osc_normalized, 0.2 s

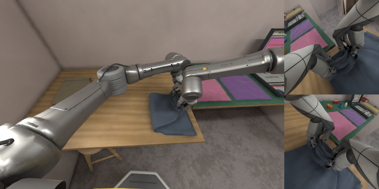R 525 -200 834, 4 32 -95, 48 -84 -26, 1, tips 18 46 133, 26 62 137, 7 64 136, -12 54 129. L 612 -192 834, -15 26 -95, 6 96 26, 1, tips 17 -39 134, 26 -55 136, 10 -58 136, -11 -48 129. Base. Head 3 48. Camera 136 1 1357, 67 3 -74, 5 -100 0

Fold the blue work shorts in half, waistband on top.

[-0.001, 0.010, 0.000, 0.000, 0.000, 0.000, 0.99, 0.000, 0.000, 0.000, 0.000, 0.000, 0.000, 0.000, 0.000, 0.000, 0.000, 0.000, 0.000, -0.002, 0.004, 0.000, 0.001, 0.016, 0.000, 1.00, 0.000, 0.000, 0.000, 0.000, 0.000, 0.000, 0.000, 0.000, 0.000, 0.000, 0.000, 0.000, 0.000, 0.000, 0.000, 0.000, 0.000]
